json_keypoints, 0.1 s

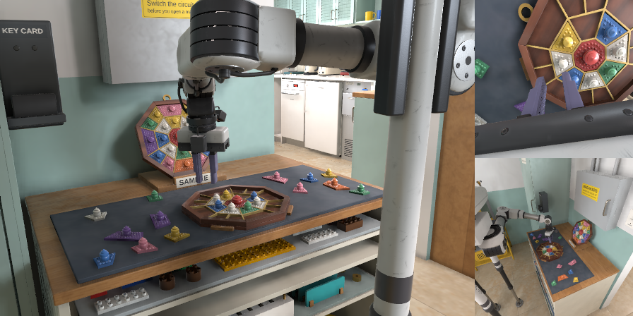R 599 312 86, 7 -5 -100, -51 -86 1, 25. Base. Camera -309 513 365, 93 -29 -24, -30 -95 -3
{"arm": {"points": [590.5, 317.8, 205.9, 610.5, 331.2, 86.1, 587.2, 292.3, 86.5]}, "base": [0.0, 0.0, 0.000]}

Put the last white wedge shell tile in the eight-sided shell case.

{"arm": {"points": [605.3, 379.5, 208.3, 617.6, 398.4, 88.3, 594.3, 359.5, 88.4]}}
